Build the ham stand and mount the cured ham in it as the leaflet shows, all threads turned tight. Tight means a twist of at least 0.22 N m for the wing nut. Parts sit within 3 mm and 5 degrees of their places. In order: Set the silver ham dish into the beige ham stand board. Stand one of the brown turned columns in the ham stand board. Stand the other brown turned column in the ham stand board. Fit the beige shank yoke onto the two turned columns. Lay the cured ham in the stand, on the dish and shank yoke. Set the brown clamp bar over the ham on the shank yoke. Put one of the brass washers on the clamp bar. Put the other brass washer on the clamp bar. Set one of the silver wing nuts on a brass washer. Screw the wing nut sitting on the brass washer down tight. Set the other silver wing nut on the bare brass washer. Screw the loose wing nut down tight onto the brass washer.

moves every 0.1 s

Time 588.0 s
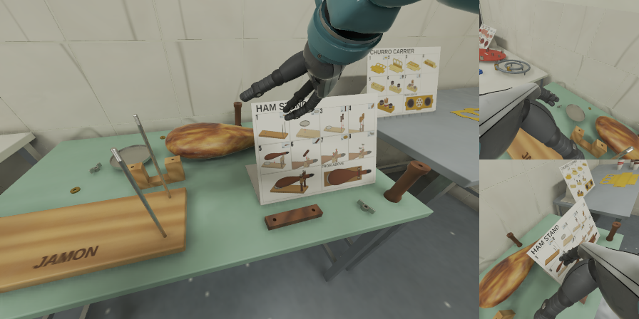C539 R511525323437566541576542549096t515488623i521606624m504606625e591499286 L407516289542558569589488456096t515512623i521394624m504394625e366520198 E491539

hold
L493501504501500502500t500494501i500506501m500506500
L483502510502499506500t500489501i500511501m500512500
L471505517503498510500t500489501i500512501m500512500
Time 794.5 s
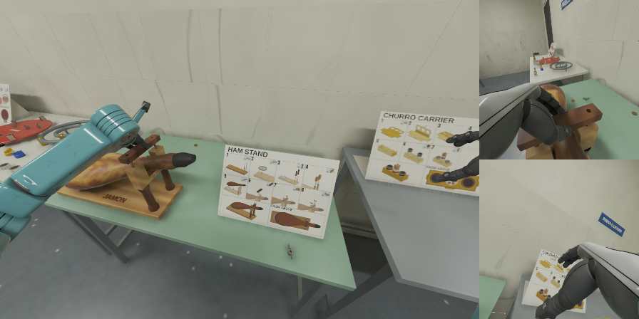C537 R619555324505577564554444563090t515494624i521599625m504599625e591596248 L411575371513581558597501476026t515474624i520434626m504433625e383565287 E514537

L500506500
L500505500
L500506500
L500506500
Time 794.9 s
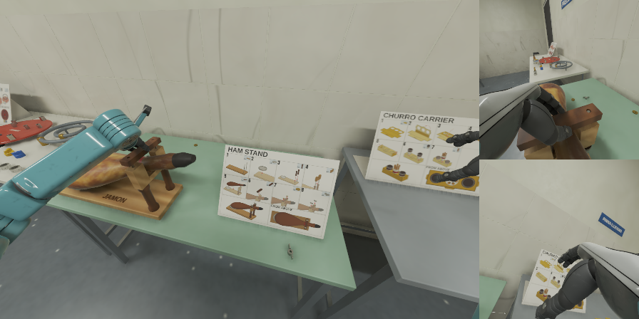C537 R619555324505577564554444563090t515494624i521599625m504599625e591596248 L411577371513581558597501476026t515474624i520434626m504433625e383566287 E514537

L500506500
L500505500t503467488m500510497
L500505500
L500506500
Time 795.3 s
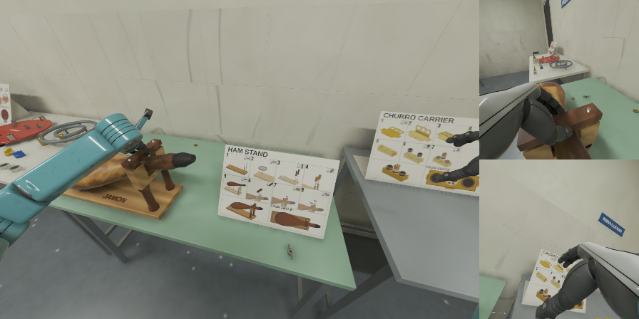C537 R619555324505577564554444563090t515494624i521599625m504599625e591596248 L411580371513581558597501476026t514474624i520434626m504433625e383566286 E514537

L500506500
L500505500
L500503499
hold
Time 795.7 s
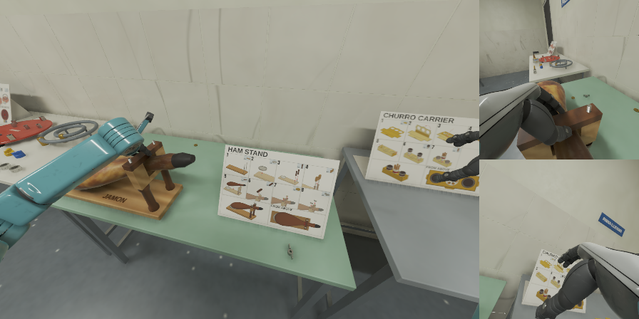C537 R619555324505577564554444563090t515494624i521599625m504599625e591596248 L411582371513581558597501476026t514474624i520434626m503433625e383567285 E514537

L500500500
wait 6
Lt501481495i501513496m501505498
Lt500498500i500501500m500501500
Lt500501500i500499500m500499500
Lt500501500i499498500m500498500
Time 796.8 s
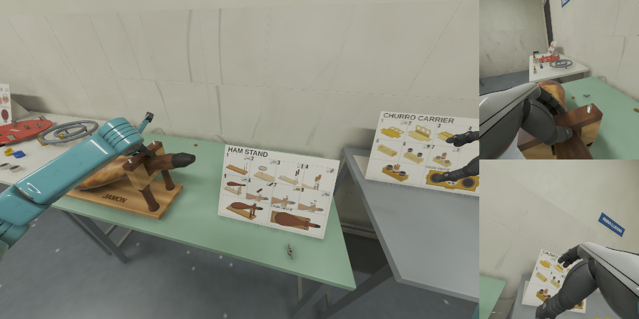C537 R619555324505577564554444563090t515494624i521599625m504599625e591596248 L411582371513581558597501476029t514476625i520432626m504432626e383567285 E514537

Lt500501500i499498500m500498500
Lt500502500i500498500m500497500
Lt500507500i500493500m500493500
Lt501510500i501490500m500490500
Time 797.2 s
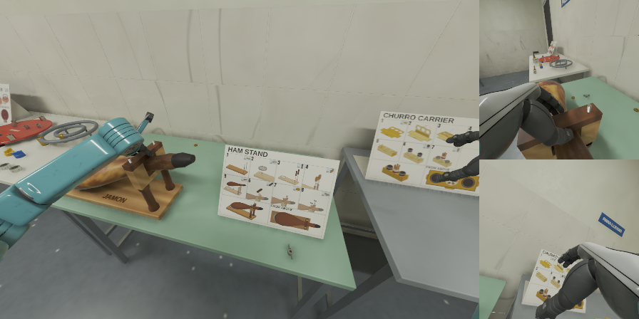C537 R619555324505577564554444563090t515494624i521599625m504599625e591596248 L411582371513581558597501476038t514480625i520427626m504426626e383567285 E514537

Lt501508500m500493500
Lt501504500
hold
hold
L499496498
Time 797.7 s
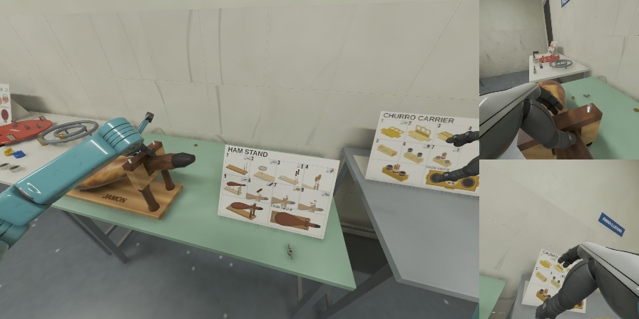C537 R619555324505577564554444563090t515494624i521599625m504599625e591596248 L411582370513581558597501476050t515486625i520421626m504421626e383567285 E514537

L498489492
L496481486
L496475482
L496474482
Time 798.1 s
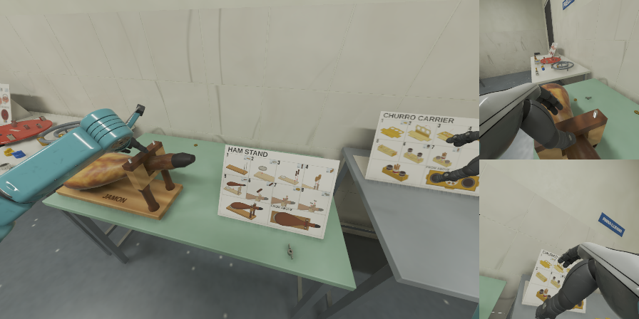C537 R619555324505577564554444563090t515494624i521599625m504599625e591596248 L409573364513580558597501476050t515486625i520421626m504421626e380564284 E514537

L496477484
L497484488
L499492494
hold
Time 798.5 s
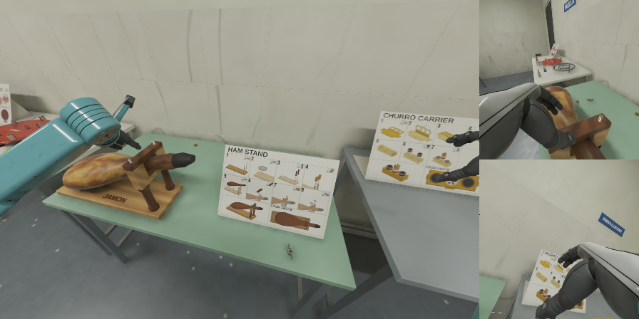C537 R619555324505577564554444563090t515494624i521599625m504599625e591596248 L408567360513581558597501476050t515486625i520421626m504421626e378561282 E514537

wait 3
Lt500502500i500497500m501503498
Lt500509501i499489501m501518489
Lt500519500i496482500m501532471
Lt500522499i495478498m501528461
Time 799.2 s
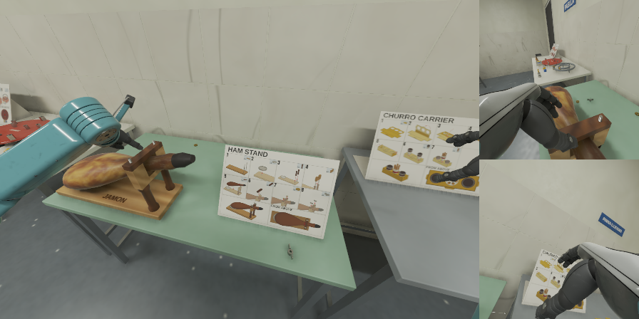C537 R619555324505577564554444563090t515494624i521599625m504599625e591596248 L408568360513581558597501476055t515495626i519410627m505440614e378561282 E514537

Lt500517498i496484497m501517462
Lt500509498m501506480
hold
Lm501500495
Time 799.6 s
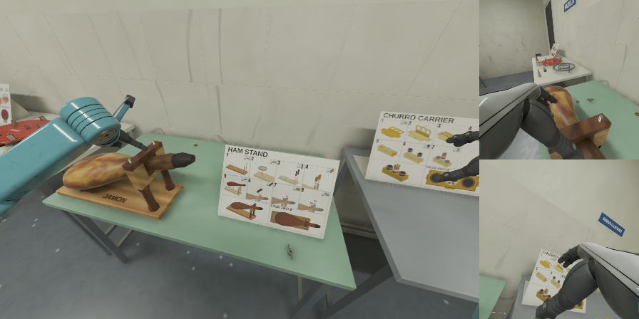C537 R619555324505577564554444563090t515494624i521599625m504599625e591596248 L408568360513581558597501476071t515512623i515395624m506457578e378561282 E514537

hold
Le495489498
Lm500500499e491478496
Le492477496
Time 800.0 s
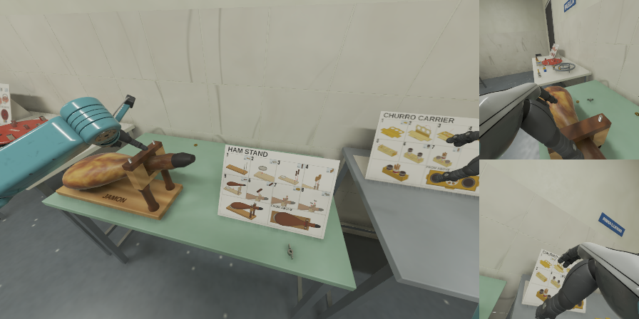C537 R619555324505577564554445563090t515494624i521599625m504599625e591596248 L408567360513581558597501476071t515512623i515395624m507456574e376556282 E514537

Le493479496
Le495482497
Le496484497
Le497486497
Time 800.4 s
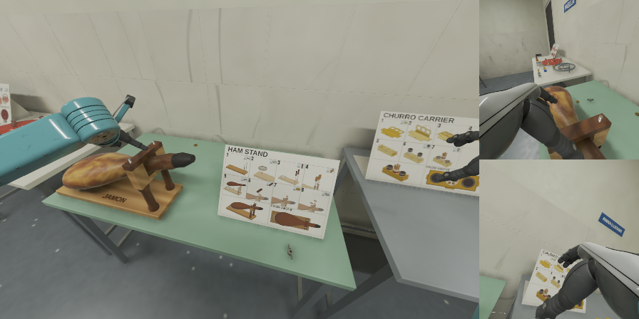C537 R619555324505577564554444563090t515494624i521599625m504599625e591596248 L408568360513581558597501476071t515512623i515395624m506456574e374549280 E514537

Le498487498
Le497488498
Le498489498
Le499490499
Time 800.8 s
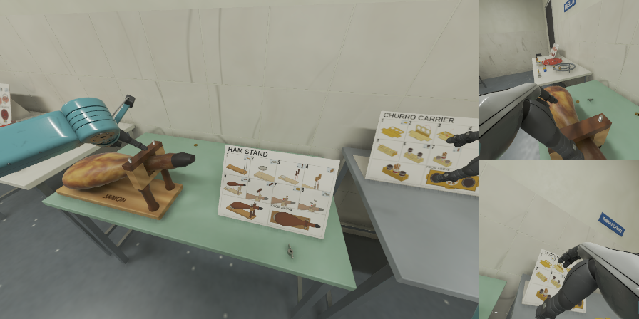C537 R619555324505577564554445563090t515494624i521599625m504599625e591596247 L408568360513581558597501476071t515512623i515395624m506456574e373544279 E514537

Le498489498
hold
hold
hold
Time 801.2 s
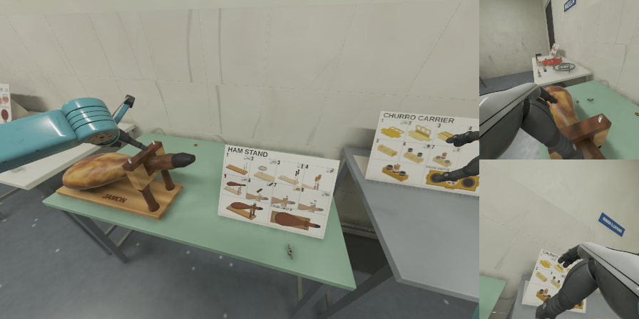C537 R619555324505577564554444563090t515494624i521599625m504599625e591596248 L408568360513581558597501476071t515512623i515395624m506456574e373541279 E514537

hold
B500501500
L500500501 B501506498
B503513496
B505520494
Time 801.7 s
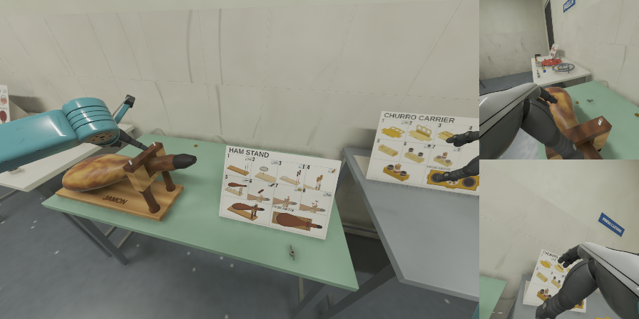C537 R619555324504577564554444563090t515494624i521599625m504599625e592596248 L408567361513581558597501476071t515512623i515395624m506456574e373541279 E514537

B506528493
B507535491
B509541489
B510547487
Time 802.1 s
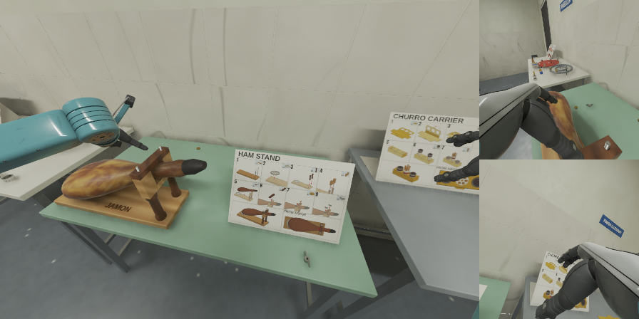C537 R619555324504577564554444563090t515494624i521599625m504599625e593596247 L408567361513581558597501476071t515512623i515395624m506456574e375541278 E514537

B511552485
B512556484
B514560483
B514563482
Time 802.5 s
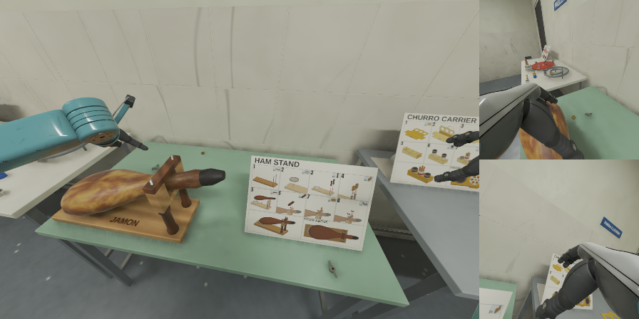C537 R619555324504577564554444563090t515494624i521599625m504599625e594596247 L408567361513581558597501476071t515512623i515395624m506456574e375541277 E514537

B515566482
B515568482
B515568481
B515568481
